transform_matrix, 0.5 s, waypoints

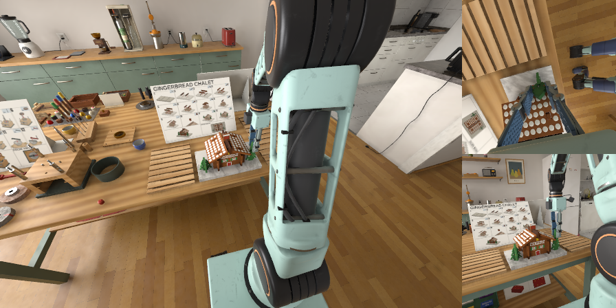R 477 -90 919, 0 0 -100, -100 -6 0, 33. Base. Camera -1 118 1387, 68 -15 -72, -21 -98 0
matrix: 0.061 -0.998 0.003 0.477 -0.998 -0.061 -0.002 -0.090 0.002 -0.003 -1.000 0.919; gripper: 0.033
base: 0.000 0.000 0.000

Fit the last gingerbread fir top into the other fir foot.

matrix: 0.061 -0.998 0.003 0.477 -0.998 -0.061 -0.002 -0.090 0.002 -0.003 -1.000 0.916; gripper: 0.024
